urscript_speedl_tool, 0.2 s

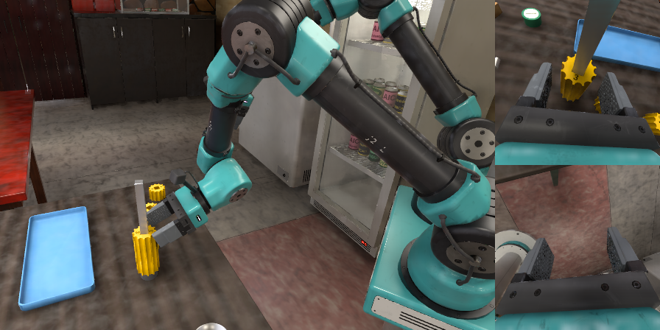R -44 361 1004, -37 92 9, -39 -24 89, 75. L -173 473 591, -81 40 -43, -46 0 89, 66. Camera 602, 2 46 89, 100 -5 0

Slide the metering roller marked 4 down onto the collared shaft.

speedl(in_tool([0.140, -0.034, 0.146, -0.02, 0.02, 0.48]), a=5) # right
rq_move(60) # right
speedl(in_tool([0.058, -0.073, -0.162, -0.27, -0.23, 0.05]), a=5) # left
rq_move(60) # left
